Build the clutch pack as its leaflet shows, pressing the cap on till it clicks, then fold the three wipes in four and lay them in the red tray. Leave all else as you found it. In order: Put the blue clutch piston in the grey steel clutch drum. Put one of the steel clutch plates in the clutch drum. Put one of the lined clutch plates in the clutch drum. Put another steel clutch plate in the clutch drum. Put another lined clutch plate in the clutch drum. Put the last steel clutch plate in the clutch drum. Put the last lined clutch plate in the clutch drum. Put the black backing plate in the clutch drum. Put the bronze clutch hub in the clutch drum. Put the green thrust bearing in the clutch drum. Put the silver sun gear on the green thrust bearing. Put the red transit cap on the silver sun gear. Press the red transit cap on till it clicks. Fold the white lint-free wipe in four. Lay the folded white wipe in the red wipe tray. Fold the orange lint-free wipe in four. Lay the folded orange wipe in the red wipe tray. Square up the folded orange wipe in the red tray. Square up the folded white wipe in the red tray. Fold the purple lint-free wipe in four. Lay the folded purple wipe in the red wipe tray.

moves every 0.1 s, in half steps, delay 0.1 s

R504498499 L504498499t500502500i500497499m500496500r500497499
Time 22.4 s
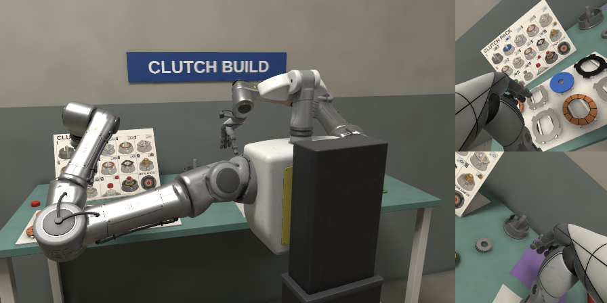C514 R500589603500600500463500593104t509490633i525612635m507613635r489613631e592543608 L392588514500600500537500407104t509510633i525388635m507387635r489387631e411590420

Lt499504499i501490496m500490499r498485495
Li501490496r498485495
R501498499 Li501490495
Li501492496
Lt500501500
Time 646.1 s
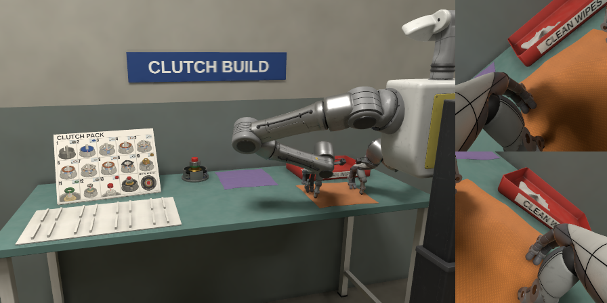C514 R642638614500600500481500598047t513519634i525582635m507583635r489543571e728583624 L591638605500600501519501402047t513481634i525418635m506417635r489457571e517564547

Rt502511500i500491500m500491500 Lt501491500i500508500m500508500
Rt502512500i500489500m500488500 Lt502489500i500511500m500511500
Rt500501500i500494500m500489500 Lt502490500i500507500m500512500
Rt500499499i500495500m500494500 Lt501496500i500505500m501500500
R501504501t501505499i500498500m500499500 Lt501496500i500503500m500497500
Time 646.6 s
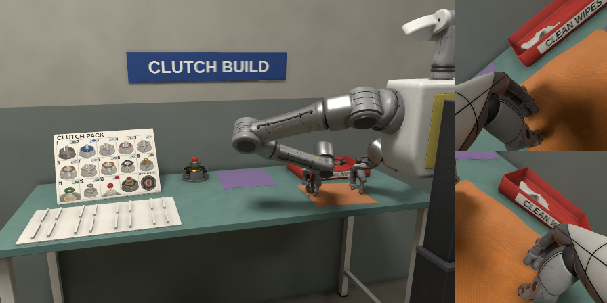C514 R642638614500600500481500598032t514523635i526571636m507572636r489543571e728583624 L591638605500600501519501402027t515471634i525429635m507425636r489457571e517564548

Rt501511498i500497499m500498498r500500499 Lt500498499m500503499
Rt502515497i499495498m500496498r500500497 Lt500494498i500503499m500506499r500500498
Rt501513497 Lt501490497i499505498m500508498r500500497
Rt500508498r500500497 Lt500492498r500500497
Rt500505499r500500497 Lt500495499r500500497
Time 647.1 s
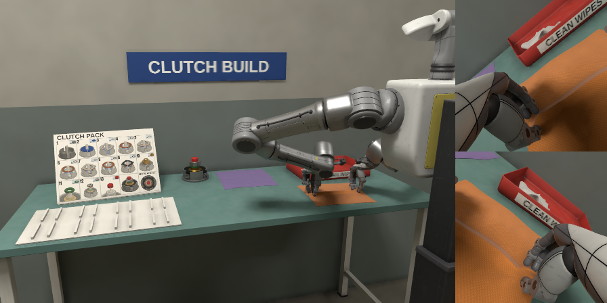C514 R642638614500600500481500598016t516535632i525567634m507568634r489543568e728583624 L591638605500600501519501402014t517462632i525432634m507431634r489456569e517564547

Rt500504500i500497500m500499500r500500497 Lt499498500i500503500m500502500r500500497
Rt500504500i500497500r500500497 Lt499498500i500503500r500500497
Rt500504499i500497500m500498500r500501497 Lt499498500i500504500r500500497
Rt500505499i500496500m500497500r500501497 Lt499497499i500504499m500502500r500499497
Rt500504499r500501497 Lt499498499i500504499r500499497
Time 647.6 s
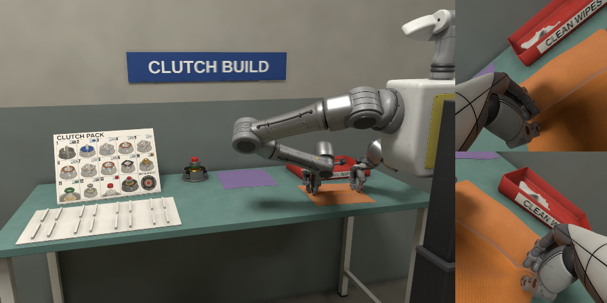C514 R642638614500600500481500598012t516537633i525564635m507565634r489544563e728583624 L591638605500600501519501402009t517459632i525434635m507434633r489456564e517564547

Rt500502500i500498500m500499501r500501498 Lt499500500r500499497
Ri500499500r500502499 L501500499t499503501i500501500m500499501r500499498
Rt499499501m500501501r500501501 Lt499504501r500499500
Rr500500503 Lt499504501m500498501r500500502
Rr500499504 Lt499503501r500501504
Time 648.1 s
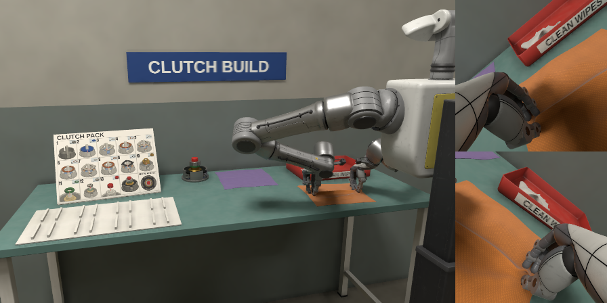C514 R642638614500600500481500598010t516537633i525563635m507564635r489546562e728583624 L591638605500600501519501402011t517462632i526435635m507434634r489455562e517564547

Rr500499504 Lt499503501i500500501r500501504
Rt500501500i500499500m499500500r500499503 Lt499500500r500501504
Rt500505499i500497500m500498500r500499501 Lt500495499i499502500m500502500r500500501
Rt500508498i499495499m500496499r500500497 L501500499t500492498i499504499m500504499r500499498
Rt500508498 Lt500493499
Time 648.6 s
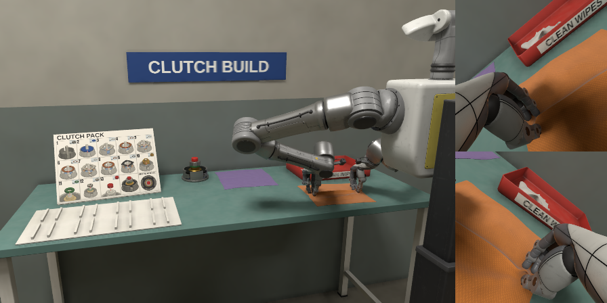C514 R642638614500600500481500598007t517540633i525562635m507564635r489544567e728583624 L591638605500600501519501402011t517462633i525435635m507434634r489456566e516564547

R503500497t500506498i499495499m500496499 Lt500495499i500505499m500503499r500499497
Rt500505499r500501497 Lt500496499r500499497
Rt500504499 Lt500497499i499505499m500502500
Rt500505499i500495499 Lt500497499m500502500r500499498
Rt500505499m500497499r500501499 Lt499497500i499505499
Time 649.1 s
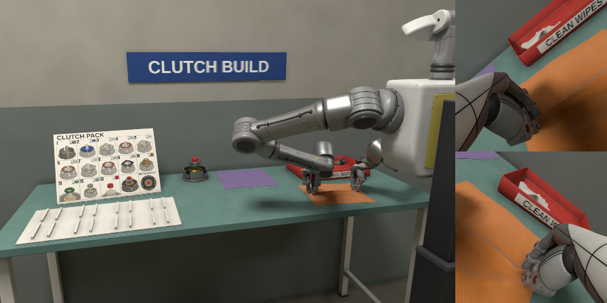C514 R642638614500600500481500598001t517543633i525560635m507561634r489545562e728583624 L591638605500600501519500402002t518456632i525438635m507438634r489454562e517564547

Rt500505498r500501499
Rt500506498i499494498m499496499 Lt500496499m500501500r500500499
Rt500506498 Lt500495498i499506498m500502499
Rt500506499 Lt500495498
Rt500506498 Lt500495498
Rt500506498 Lt500495499m500502500
Rt500506498m500496498 Lt500495499
R503498497t500506498 L501496499t500495499
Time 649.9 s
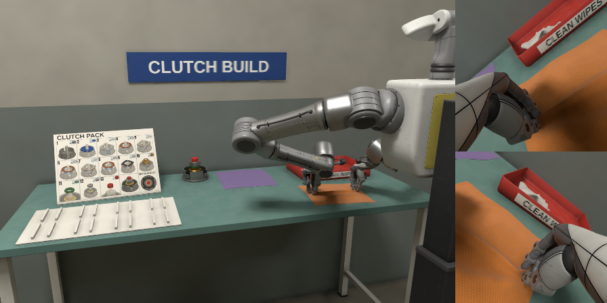C514 R642638614500600500481500598000t517543633i526560636m506560635r489546560e728583624 L591638605500600500519500402000t518456633i525439635m507440634r489454560e517564547

R503494497t500506498e497492506 L503492497t500495498
R501490499t500506498e498490507 L501488499t500495498m500503499
R501486499t500506498e498490504 L501484499t500495498i499505499
R501480499t500506498 L501480499t500495498
R501476499t500506498 L501478499t500494498
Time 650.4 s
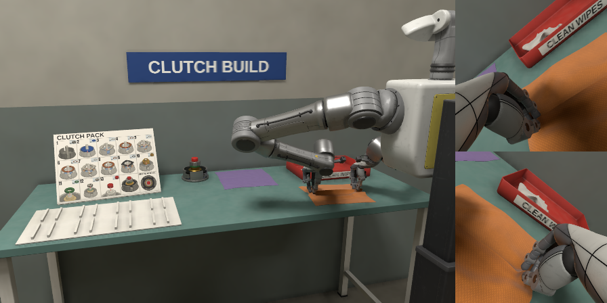C514 R642636614500600500481500598000t518544633i526559635m506560634r489546560e728581625 L591636605500600500519500402000t518456633i525440635m507441634r489454560e516562548

R501476499t500506498 L503476500t500494498
R503474500t500506498 L501472501t500494498
R503472503t500506498 L501472501t500493498
R500472503t500506498 L501472501t500493498
R500474503t500506498 L500472503t500493498
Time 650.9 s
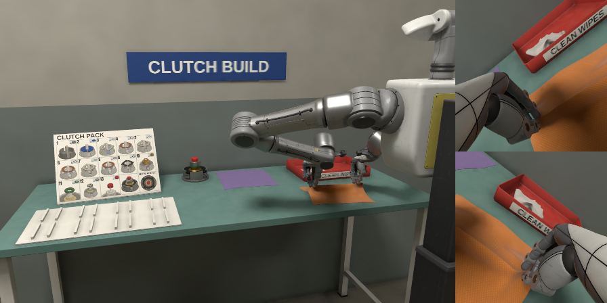C514 R642629615500600500481500598000t518544633i526559635m506560634r489546560e727579626 L591629605500600500519500402000t518456633i525441635m507441634r489454560e515559548

R500476503t500506498e498482510 L500476503t500493498i500505498
Rt500506498 Lt500493498m499502499
Rt500506498 L503496500t500493498
Rt500506498 Lt500493498
Rt500506498 Lt500493498
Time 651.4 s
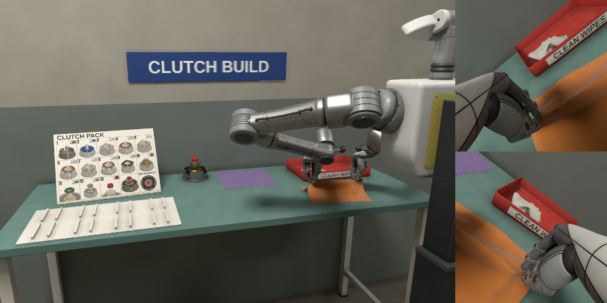C514 R641626616500600500481500598000t518544633i526559635m506560634r489546560e727576627 L591626606500600500519500402000t518455633i526441635m506442634r489454560e515556548

Rt500506498 Lt500493497
Rt500506498 Lt500494497i498506498
Rt500506498 Lt500494497
Rt500506498 Lt500494498
Rt500506498 Lt500493498
Rt500506498 Lt500493498
Rt500506498 Lt500493498
Rt500506498 Lt500493498
Rt500506498 Lt500494498
Rt500506498 Lt500494497i499506498
Rt500506498 Lt500494497
Rt500506498 Lt500494498
Rt500506498 Lt500493498
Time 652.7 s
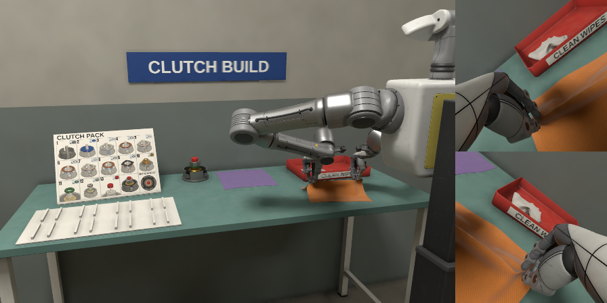C514 R641626616500600500481500598000t518544633i526559635m506559634r489546560e727576627 L591626606500600500519500402000t518455633i526441635m506443633r489454560e515556548

Rt500506498 Lt500493498
Rt500506498 Lt500494498
Rt500506498 Lt500494498
Rt500506498 Lt500494498
Rt500506498 Lt500494498
Rt500506498 Lt500494498
Rt500506498 Lt500494498
Rt500506498 Lt500494498
Rt500506498 Lt500494498
Rt500506498 Lt500494498
Rt500506498 Lt500494498
Rt500506498 Lt500494498
Rt500506498 Lt500494498
Rt500506498 Lt500494498
Rt500506498 Lt500494498
Rt500506498 Lt500494498
Rt500506498 Lt500494498
Rt500506498 Lt500494498
Rt500506498 Lt500494498
Rt500506498 Lt500494498
Rt500506498 Lt500494498
Rt500506498 Lt500494498
Rt500506498 Lt500494498
Rt500506498 Lt500494498m500501500
Rt500506498 Lt500494498
Rt500506498 Lt500494498
R503496500t500506498 L501496499t500494498
R503494500t500506498 L503494500t500494498
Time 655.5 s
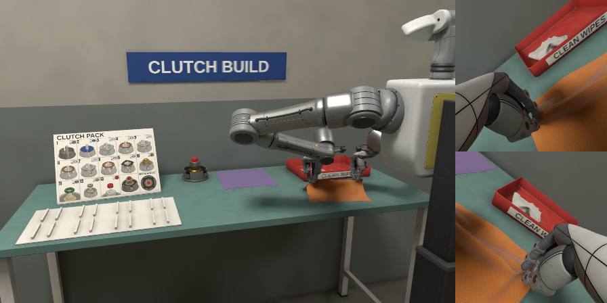C514 R641626616500600500481500598000t518544633i526559635m506559634r489546560e727576627 L591626606500600500519500402000t518454633i526441636m506444633r489454560e515556548

R504490504t500506498 L504488504t500494498
R504484507t500506498 L504484507t500494498
R504478513t500506498 L505480511t500494498e502480517
R505474517t500506498 L505474514t500494498
R505470520t500506498 L505468517500498500500t500494498e504470521
